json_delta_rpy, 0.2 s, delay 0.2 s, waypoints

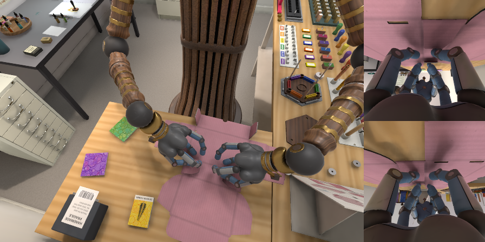R 610 56 47, 5 64 -77, -66 60 45, 40, tips 0 -31 179, 30 0 179, 0 29 179, -29 0 179. L 618 158 48, -5 -64 -76, 74 49 -46, 47, tips 0 37 182, 30 0 179, 0 -29 179, -29 0 179. Base. Camera 863 107 728, -50 -18 -85, -26 97 -5

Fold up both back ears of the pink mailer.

{"right": {"position": {"x": -2.0, "y": -31.6, "z": 30.0}, "rotation": {"roll": 0.0, "pitch": 0.0, "yaw": -0.1}, "thumb": {"thumb_x": 0.0, "thumb_y": -0.2, "thumb_z": 0.1}, "index": {"index_x": -0.3, "index_y": 0.0, "index_z": -0.1}, "middle": {"middle_x": 0.0, "middle_y": 0.3, "middle_z": 0.1}, "ring": {"ring_x": -0.3, "ring_y": 0.0, "ring_z": 0.1}}, "left": {"position": {"x": 2.0, "y": 31.6, "z": 30.0}, "rotation": {"roll": 0.1, "pitch": -0.1, "yaw": 0.0}, "grip": 0.21, "thumb": {"thumb_x": 0.0, "thumb_y": -5.9, "thumb_z": -2.2}, "index": {"index_x": 1.6, "index_y": -1.0, "index_z": 0.0}, "middle": {"middle_x": 0.0, "middle_y": -0.6, "middle_z": -0.4}, "ring": {"ring_x": -0.6, "ring_y": 0.0, "ring_z": -0.4}}, "base": {"forward": -0.4, "left": -0.6, "turn_left": 0.0}}
